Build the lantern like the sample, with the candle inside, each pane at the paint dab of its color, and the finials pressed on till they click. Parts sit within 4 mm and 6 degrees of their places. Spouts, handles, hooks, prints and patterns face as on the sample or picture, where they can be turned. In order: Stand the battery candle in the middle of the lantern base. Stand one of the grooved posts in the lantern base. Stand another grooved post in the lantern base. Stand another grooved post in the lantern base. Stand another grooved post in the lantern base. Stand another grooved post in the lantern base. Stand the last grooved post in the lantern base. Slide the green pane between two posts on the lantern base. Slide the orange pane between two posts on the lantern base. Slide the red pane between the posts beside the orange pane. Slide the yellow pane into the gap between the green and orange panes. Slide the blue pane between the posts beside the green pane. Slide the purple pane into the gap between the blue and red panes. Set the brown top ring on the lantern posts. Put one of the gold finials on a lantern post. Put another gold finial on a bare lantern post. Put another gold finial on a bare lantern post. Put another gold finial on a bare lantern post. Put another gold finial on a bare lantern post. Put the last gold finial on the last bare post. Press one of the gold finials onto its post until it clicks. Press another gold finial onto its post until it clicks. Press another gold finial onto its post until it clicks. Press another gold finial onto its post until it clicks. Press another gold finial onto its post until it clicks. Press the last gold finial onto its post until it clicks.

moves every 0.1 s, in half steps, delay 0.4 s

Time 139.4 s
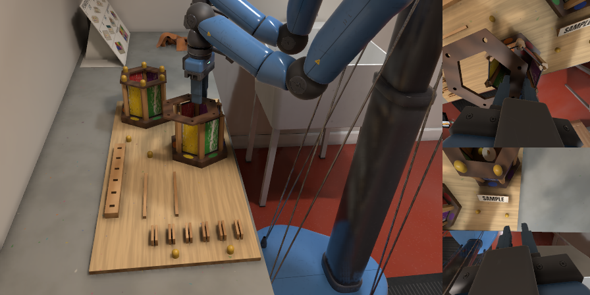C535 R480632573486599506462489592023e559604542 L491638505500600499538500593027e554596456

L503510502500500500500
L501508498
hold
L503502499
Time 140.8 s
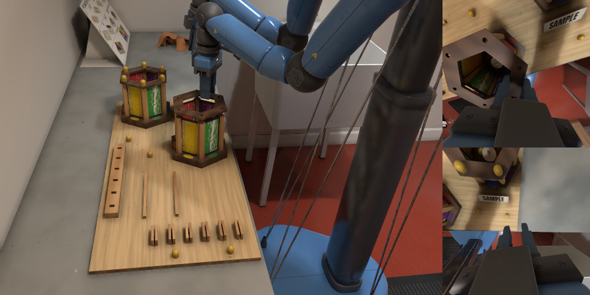C535 R480632573486599506462489592023e559604542 L494642513500600500538500593027e554595459

hold
L503502499
hold
L503502499500500500515
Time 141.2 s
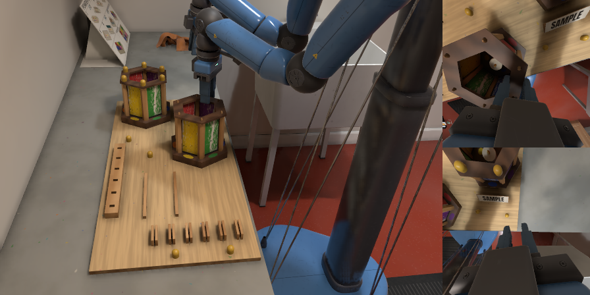C535 R480632573486599506462489592023e559604542 L494645513500600500538500593027e555595459

hold
hold
hold
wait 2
R503502499500500500507 L503498499
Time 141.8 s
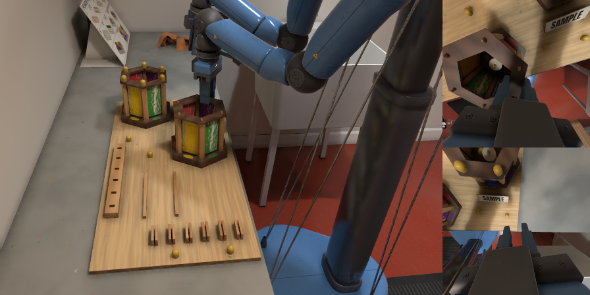C535 R480632573486599506462489592023e559605542 L494646513501600500538500593042e555595459

R504514498498500499500 L502486501
R507532497 L503474499
R510558495496500499500 L503464492499502502500
R513584492493500500500 L501464479501506503500
R515604488491498499500 L499474454501512503500
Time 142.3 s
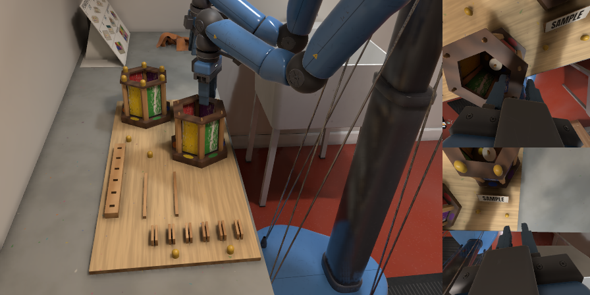C535 R480633573486599505462490592026e559605542 L494644513501600500538500593042e554595459

R516612487491498499500 L498486427499516504500
R516606487493500500500 L495492406500522507500
R515592488494500501500 L494492391500526507500
R513566492494498501500 L495492387500526507500
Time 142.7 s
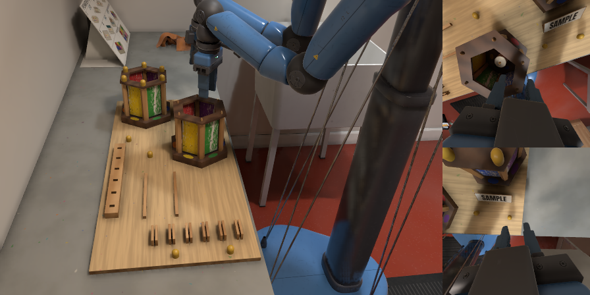C535 R482650571487599500461495592030e564605540 L493637508499600500542500591042e556596457

R508540495 L495492387499528509500
R503518499 L495492387499528509500
L496490390499526509500
L496492397497524508500
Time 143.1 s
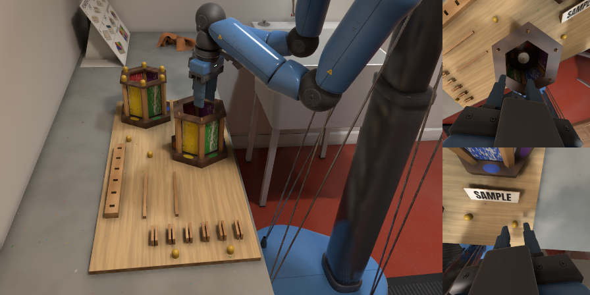C535 R484671569487599495461500592030e567605539 L491635485494600502558502582042e563601445

L496494407497522508500
L496496433497516505500
L497498460498510503500
L501500484
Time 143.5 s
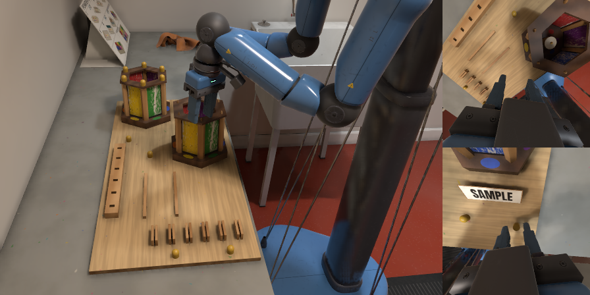C535 R484673568487599495461500592030e567605539 L490633461488599503573507568042e570604435

L502500497
hold
hold
R504514501
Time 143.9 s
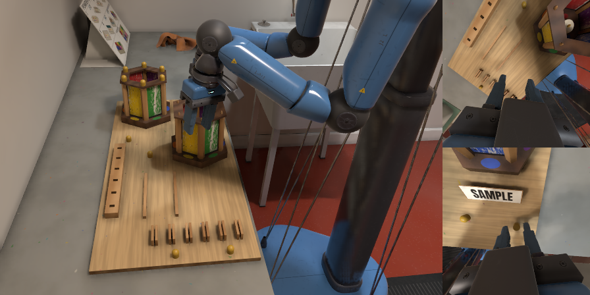C535 R484673568487599495461500592030e567605539 L489632450485599504578509562042e572604433

R504528501
R504534501
R503530499500502500470
R503520499
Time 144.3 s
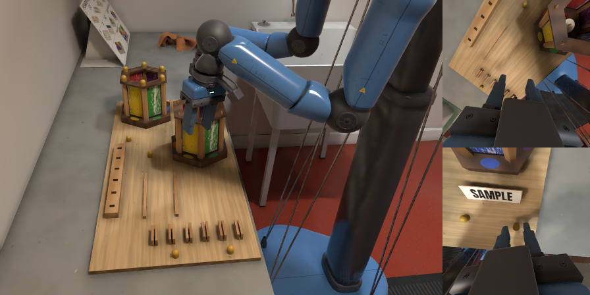C535 R485674568487599495461500592030e567605539 L489632450485599504578509562042e572604433

R503508499500500500500
hold
hold
hold
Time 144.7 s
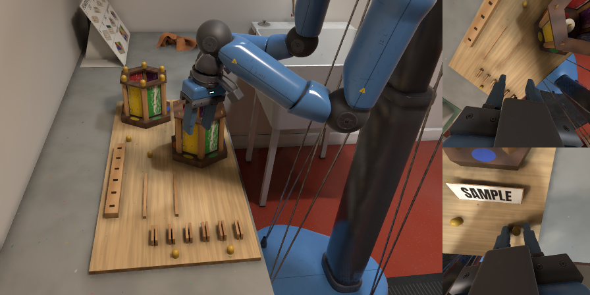C535 R485680568487599495461500592028e566605539 L489632450485599503578509562042e572604433

hold
R503488502
R504470498
R508450484
R512436467
